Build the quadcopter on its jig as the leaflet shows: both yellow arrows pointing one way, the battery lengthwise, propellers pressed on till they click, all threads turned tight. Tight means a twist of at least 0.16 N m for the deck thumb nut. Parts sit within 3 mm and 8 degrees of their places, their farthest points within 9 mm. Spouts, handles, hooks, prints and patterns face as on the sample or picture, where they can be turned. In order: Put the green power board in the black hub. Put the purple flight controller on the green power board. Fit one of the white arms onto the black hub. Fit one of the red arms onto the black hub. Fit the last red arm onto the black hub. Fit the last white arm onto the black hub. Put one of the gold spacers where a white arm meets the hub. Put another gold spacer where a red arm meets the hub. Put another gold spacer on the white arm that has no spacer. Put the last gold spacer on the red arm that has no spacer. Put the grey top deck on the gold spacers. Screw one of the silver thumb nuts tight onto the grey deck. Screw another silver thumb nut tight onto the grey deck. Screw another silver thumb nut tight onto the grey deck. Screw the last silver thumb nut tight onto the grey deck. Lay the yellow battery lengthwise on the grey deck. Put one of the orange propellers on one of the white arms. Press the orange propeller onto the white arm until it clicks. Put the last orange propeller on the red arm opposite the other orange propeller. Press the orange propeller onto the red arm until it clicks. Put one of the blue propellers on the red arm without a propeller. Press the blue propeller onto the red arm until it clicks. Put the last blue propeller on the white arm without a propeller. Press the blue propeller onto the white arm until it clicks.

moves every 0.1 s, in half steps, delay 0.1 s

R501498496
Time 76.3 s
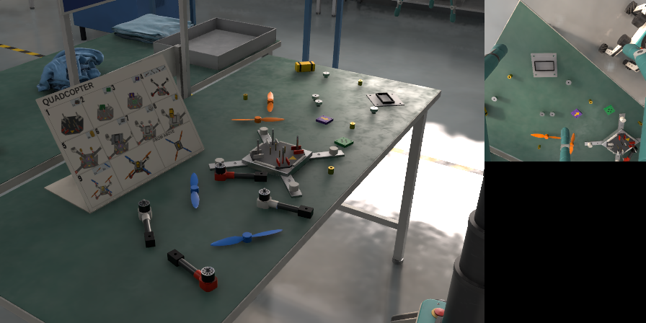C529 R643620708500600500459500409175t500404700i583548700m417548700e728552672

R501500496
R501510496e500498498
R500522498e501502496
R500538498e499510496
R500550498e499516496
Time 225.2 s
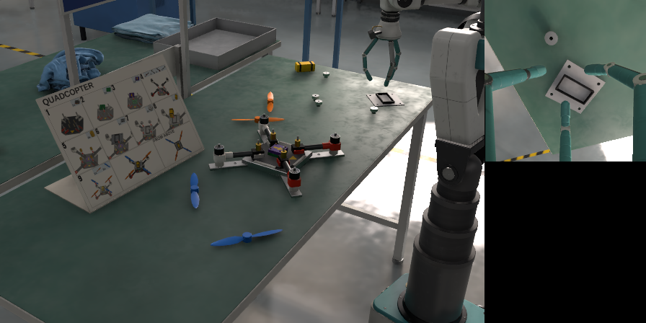C529 R618680717499600500487500599064t500462699i533519699m467520699e707605701

R536534542
R517518518
hold
hold
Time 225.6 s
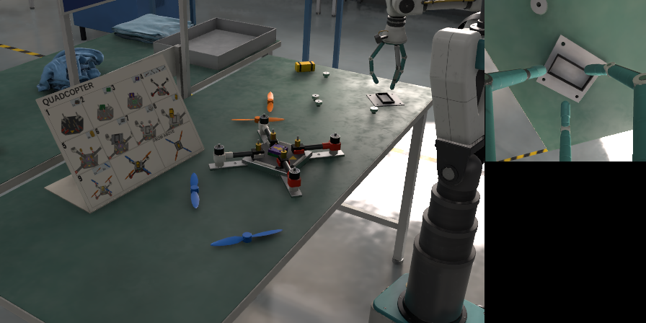C529 R624686725500600500488500599064t500462699i533519699m467520699e712607699

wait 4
R498496498
R496494497
hold
R498496498
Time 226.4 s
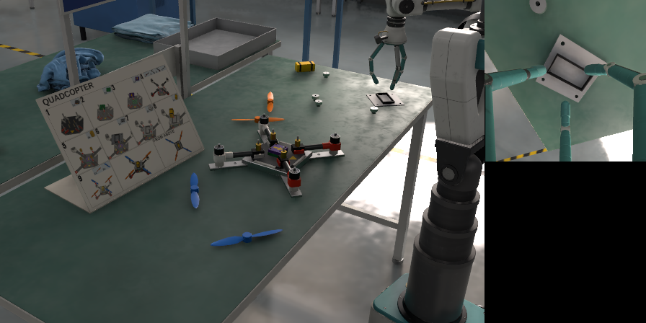C529 R624686725500600500488500599064t500462699i533519699m467520699e712607699

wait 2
R501502496
R501510494
R501528494498500500500
R501544496
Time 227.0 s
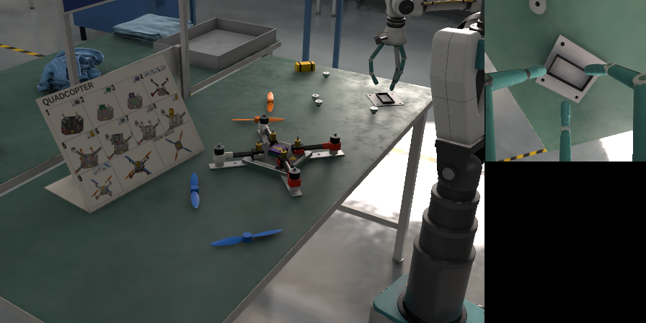C529 R624687725500600500488500599064t500462699i533519699m467520699e712607699

R501554496
R500554498e495504503
R501546496
R500534498
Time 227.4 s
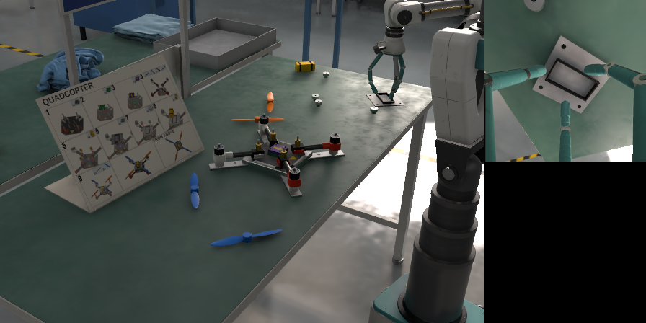C529 R624696725500600499488501599064t500462699i533519699m467520699e711609699

R498520498
R500510498
hold
R501500496
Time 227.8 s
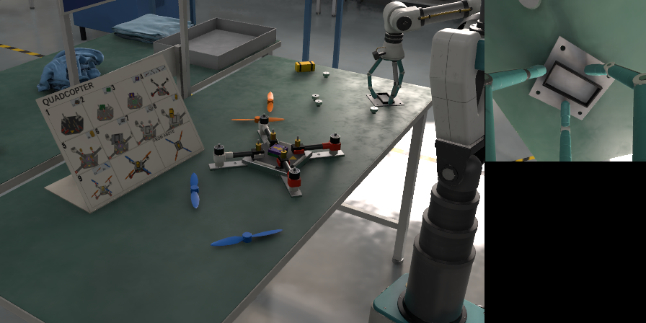C529 R624700725500600499488501599064t500462699i533519699m467520699e711609699

hold
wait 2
Rt500502500i498499500m502499500
Rt500504500i496498500m504497500
Ri496498500
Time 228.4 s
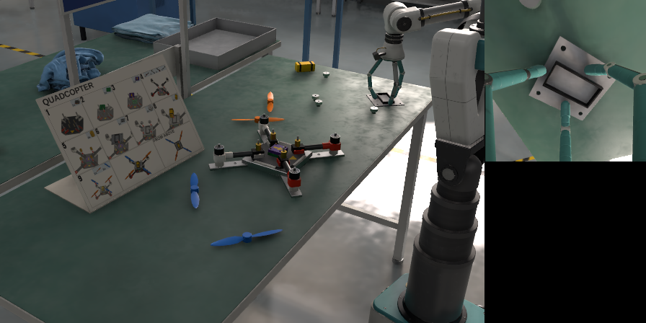C529 R624700725500600500488500599063t500462699i533519699m467519699e711609699

Rt500504500i496498500m504498500
Rt500504500i496498500m504498500
Rt500504500i496498500m504498500
Rt500504500i496498500m504498500
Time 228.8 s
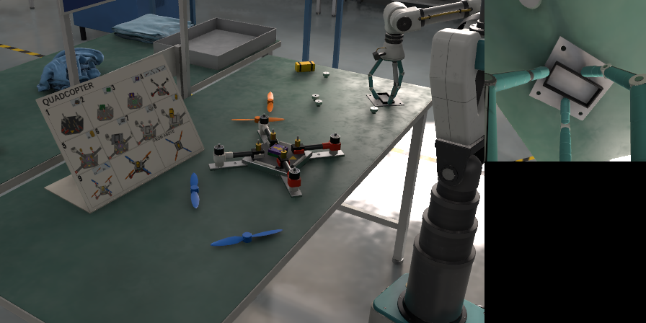C529 R624700725500600499488501599052t500468699i528516699m472516699e711609699

Rt500499500i499500500m501500500
Rt500505499i493496498m507496498
Rt500510497i487492496m513492496
Rt500514497i482490495m518490495
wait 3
R498488498
R498476498
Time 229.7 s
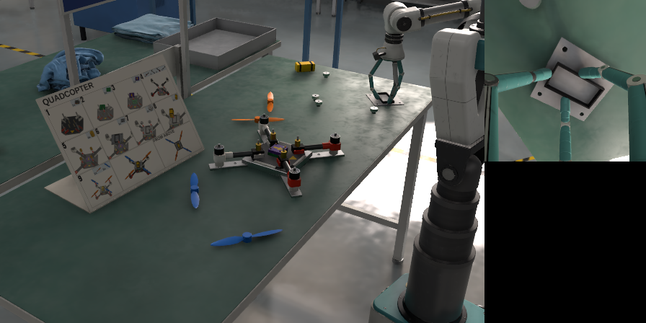C529 R624700725500600499488501599045t500471698i525514699m475515699e711609699

R498444498
R497414493
R486390481502496500500
R467384461500492500500
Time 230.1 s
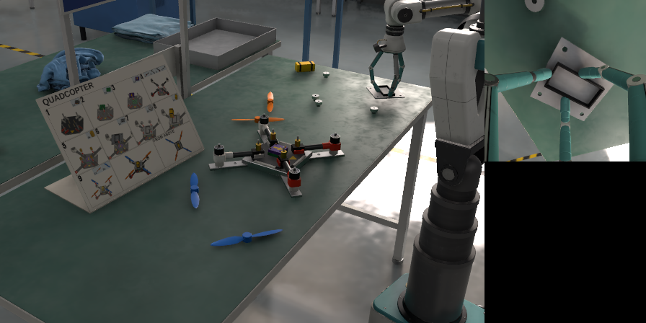C529 R624691725500600500488500599045t500471698i525514699m475515699e712608699

R437404428500484500500
R412434400500478498500e436476532
R396464381500474498500e412480539
R387482373500472500500e398480540
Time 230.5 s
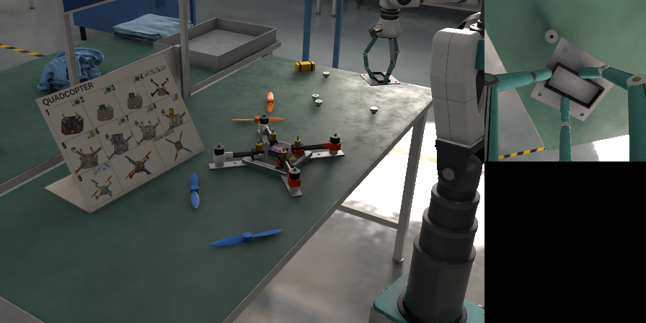C529 R614676713500600500479500598045t500471698i525514699m475515699e707604702

R384492368500470500500e384484539
R384496368498470500500e374484536
R386498367498470500500e363488529
R386498368498470500500e355490521
